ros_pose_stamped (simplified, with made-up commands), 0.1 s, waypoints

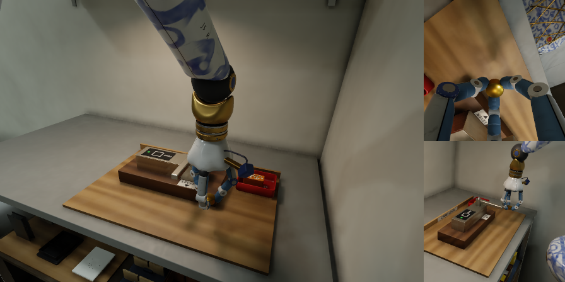R 432 -121 94, 0 0 -100, -39 92 0, 19, tips 0 -18 146, 16 9 146, -15 8 146. Camera 56 -186 411, 89 15 -43, 19 -98 4
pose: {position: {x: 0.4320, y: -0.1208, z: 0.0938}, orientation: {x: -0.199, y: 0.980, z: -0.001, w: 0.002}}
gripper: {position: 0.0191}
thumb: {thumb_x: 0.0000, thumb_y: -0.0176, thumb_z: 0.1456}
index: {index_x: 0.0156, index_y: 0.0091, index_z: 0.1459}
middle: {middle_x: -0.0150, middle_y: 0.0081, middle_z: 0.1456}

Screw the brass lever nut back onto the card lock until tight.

pose: {position: {x: 0.4502, y: -0.1117, z: 0.1146}, orientation: {x: -0.274, y: 0.962, z: -0.001, w: 0.001}}
gripper: {position: 0.0047}
thumb: {thumb_x: 0.0000, thumb_y: -0.0067, thumb_z: 0.1403}
index: {index_x: 0.0000, index_y: 0.0002, index_z: 0.1373}
middle: {middle_x: 0.0002, middle_y: -0.0002, middle_z: 0.1372}
